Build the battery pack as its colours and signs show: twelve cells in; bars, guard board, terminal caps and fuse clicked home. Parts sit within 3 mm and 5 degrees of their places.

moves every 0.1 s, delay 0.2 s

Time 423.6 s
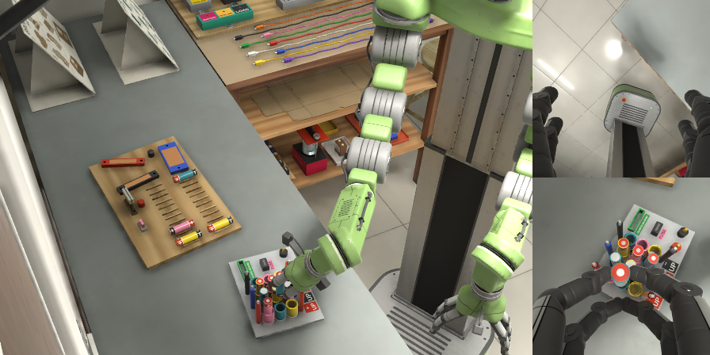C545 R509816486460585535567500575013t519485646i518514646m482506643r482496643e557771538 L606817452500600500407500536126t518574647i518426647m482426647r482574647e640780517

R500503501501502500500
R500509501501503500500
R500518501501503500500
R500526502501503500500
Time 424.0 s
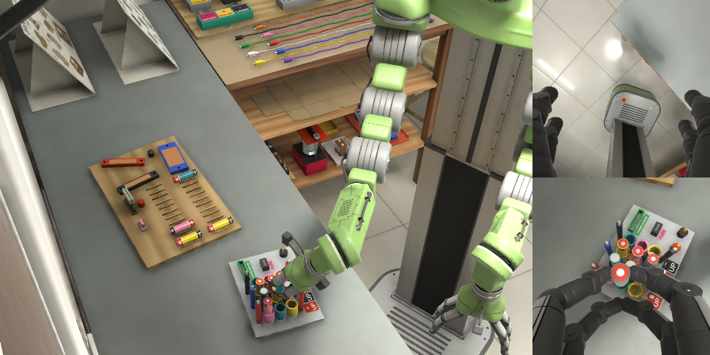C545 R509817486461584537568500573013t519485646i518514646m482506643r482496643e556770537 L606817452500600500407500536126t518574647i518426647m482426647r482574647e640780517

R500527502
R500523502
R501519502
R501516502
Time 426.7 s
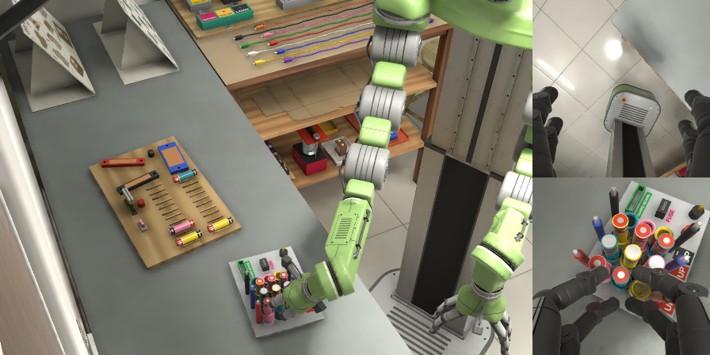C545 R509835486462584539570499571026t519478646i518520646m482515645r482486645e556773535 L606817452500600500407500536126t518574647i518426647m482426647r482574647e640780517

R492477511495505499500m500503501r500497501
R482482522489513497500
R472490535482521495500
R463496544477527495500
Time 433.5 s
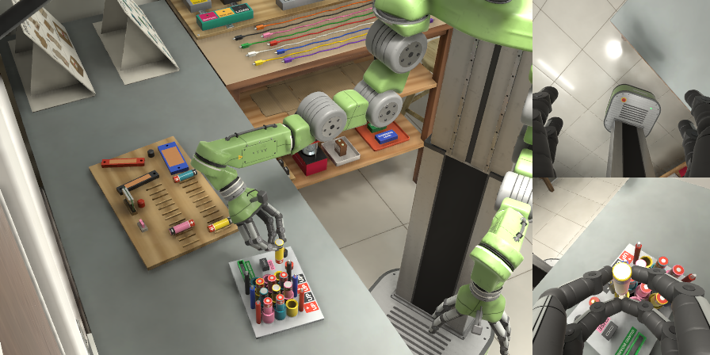C545 R502817515557572461443500418013t519487646i518516646m482505643r482495643e533772580 L605817453500600500407500536126t518574647i518426647m482426647r482574647e640780517

R501512501499500500500
R502522501498500500500
R501528501498500500500
R501529501
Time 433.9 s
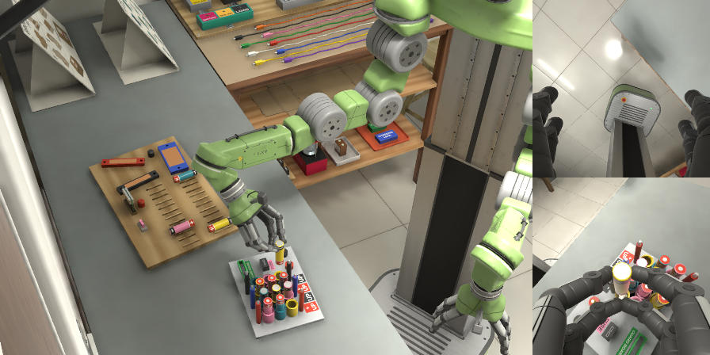C545 R502820515557571460443499418013t519487646i518516646m482505643r482495643e533776580 L605817453500600500407500536126t518574647i518426647m482426647r482574647e640780517

R501526501
R501523501
R501520501
R501514501
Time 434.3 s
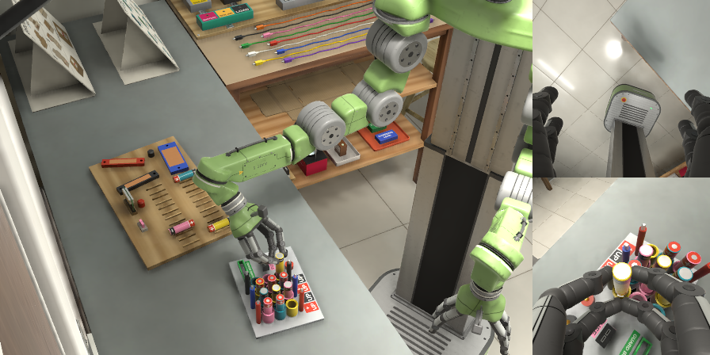C545 R502832515558571459444498417013t519487646i518516646m482505643r482495643e533782580 L605817453500600500407500536126t518574647i518426647m482426647r482574647e640780517

R501510501
hold
hold
hold
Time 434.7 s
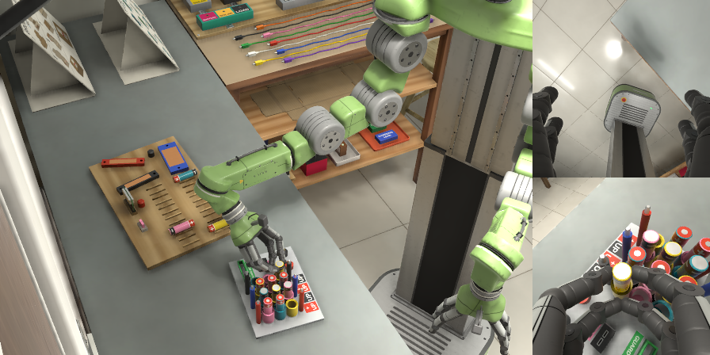C545 R502839515558571459444498417013t519487646i518516646m482505643r482495643e532784580 L605817453500600500407500536126t518574647i518426647m482426647r482574647e640780517

hold
R501500501t500511496i500482493m500490495r500510495
Rt500501500i500499500m500499500r500501500
R501500501t500499500i500501500m500501500r500499500
Rt500498500i500501500m500501500r500499500
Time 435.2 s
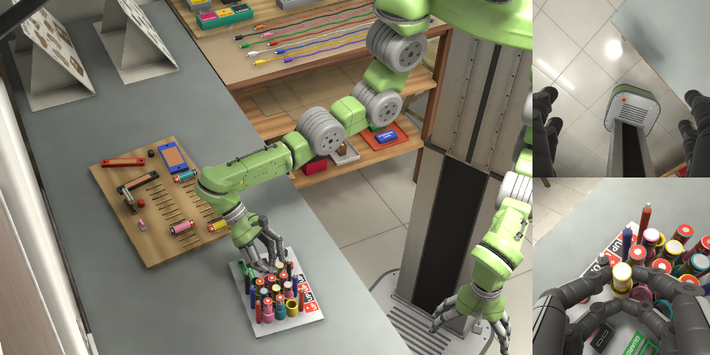C545 R502839515558571459443498418014t519486646i518516647m482505643r482494643e532784580 L605817453500600500407500536126t518574647i518426647m482426647r482574647e640780517

Rt500498499i500501499m500502499r500498499
Rt500497500i500501500m500502500r500498500
Rt500494500i500504499m500509501r500492501
R502498500t500493501m500510503r500490503
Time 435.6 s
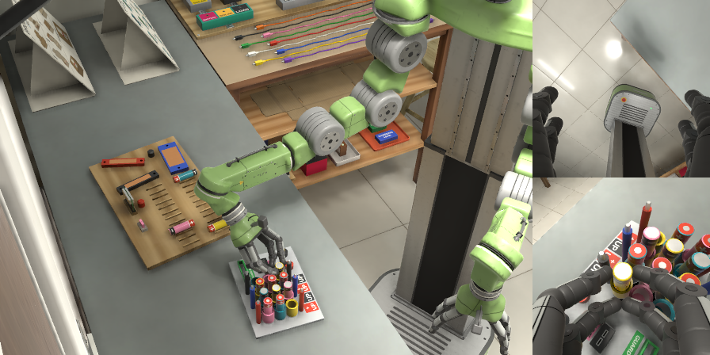C545 R502839516558571459443498418019t519484646i518519647m482508643r482492643e533784580 L605817453500600500407500536126t518574647i518426647m482426647r482574647e640780517

R502494500i500501500m500510503r500490503
R501487501t500499500r500493502
R500478502501501500500t500501500m500504501r500496501
R498473505504504499500
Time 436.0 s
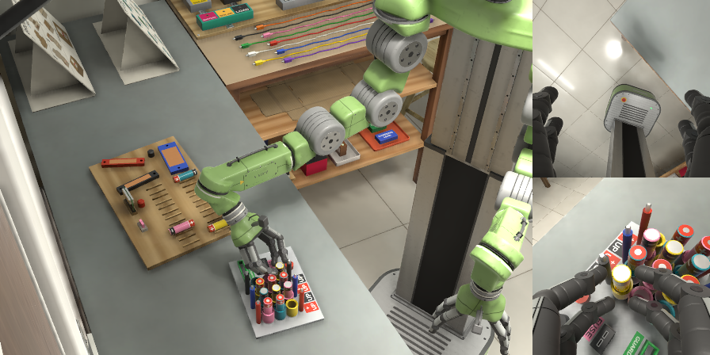C545 R502837515557571459443498418028t519477647i518522646m482518646r482482646e533783580 L605817453500600500407500536126t518574647i518426647m482426647r482574647e640780517

R492477512511511498500t500501500
R486485520518519498500
R481494528525528498500e502491507
R477501533529535498500e501498508
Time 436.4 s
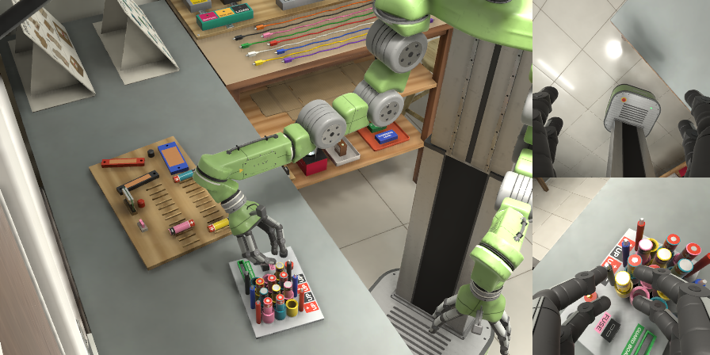C545 R500828519554574461435508425026t519479647i518521647m482520646r482480646e533777582 L605817453500600500407500536126t518574647i518426647m482426647r482574647e640780517

R474506535530539498500e501501507
R474508535529540500500
R474509536527542502500
R474510536525543504500
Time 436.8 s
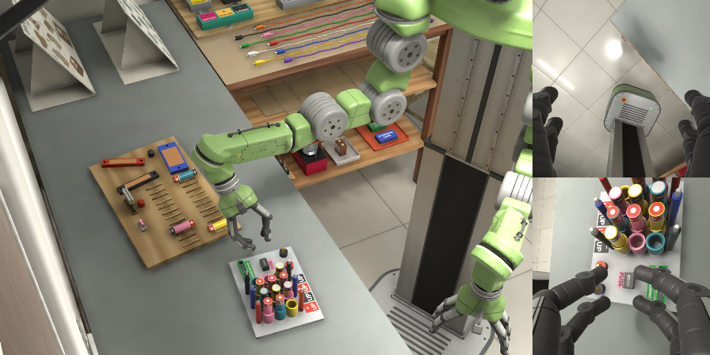C545 R489830532538587470409531474026t519479647i518521647m482520646r482480646e534776585 L605817453500600500407500536126t518574647i518426647m482426647r482574647e640780517

R474511536523544506500
R474512536521544508500
R475514535518543509500e504510505
R476513532514540510500e504512504 Le499500499
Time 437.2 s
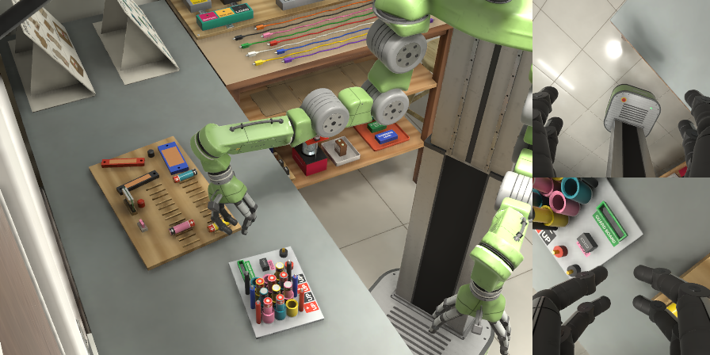C545 R477835548519597485413523544026t519479647i518521647m482520646r482480646e536776588 L605817453500600500407500536126t518574647i518426647m482426647r482574647e640780517

R482511525510531509500
R488506516507520507500
R495503508504510504500
hold
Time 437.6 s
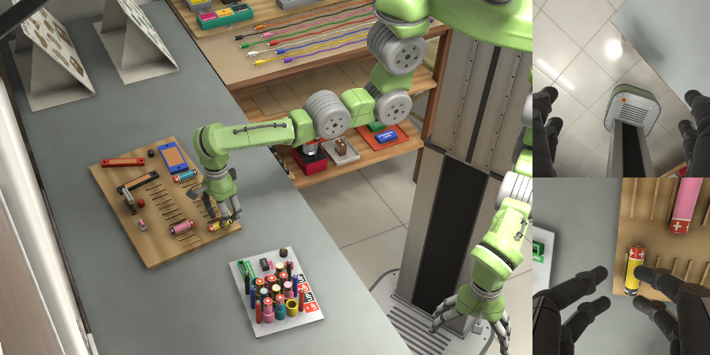C545 R467840560502600498445503583026t519479647i518521647m482520646r482480646e537780590 L605817453500600500407500536126t518574647i518426647m482426647r482574647e640780517

hold
hold
hold
hold
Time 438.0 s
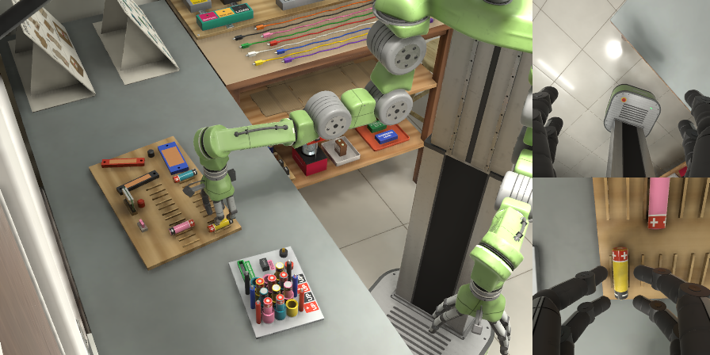C545 R466840561500600500449500586026t519479647i518521647m482520646r482480646e538780590 L605817453500600500407500536126t518574647i518426647m482426647r482574647e640780517

R501500500
hold
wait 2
R501504500
R501509500
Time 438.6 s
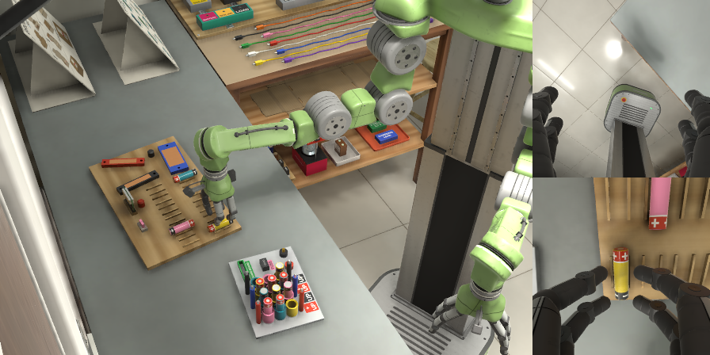C545 R466841561500600500449500586026t519479647i518521647m482520646r482480646e538780590 L605817453500600500407500536126t518574647i518426647m482426647r482574647e640780517

R501515501
R501518501
R501516501
R501509500t500503500i500497500m500498500r500502500
